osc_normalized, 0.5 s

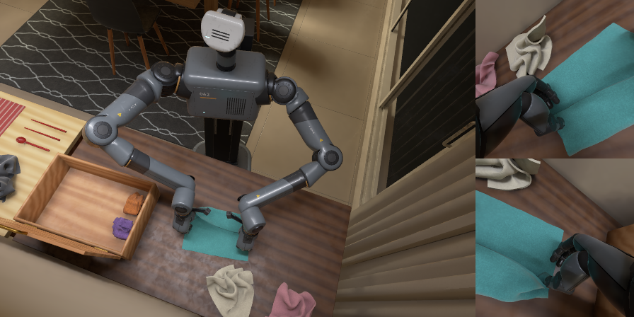R 516 -98 845, -43 18 -89, 81 -35 -46, 31, tips 17 23 124, 26 71 125, 6 71 125, -15 71 121. L 557 121 841, -46 5 -89, -88 10 46, 30, tips 17 -24 123, 26 -70 124, 6 -70 124, -15 -70 121. Base. Camera 836 21 2074, -45 4 -89, -5 100 8

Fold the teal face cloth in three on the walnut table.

[0.117, -0.009, 0.187, -0.096, -0.256, 0.124, 0.29, 0.000, 0.000, 0.000, 0.000, 0.000, 0.000, 0.000, 0.000, 0.000, 0.000, 0.000, 0.000, 0.113, 0.000, 0.166, -0.034, -0.279, 0.000, 0.30, 0.000, 0.000, 0.000, 0.000, 0.000, 0.000, 0.000, 0.000, 0.000, 0.000, 0.000, 0.000, 0.000, 0.000, 0.000]
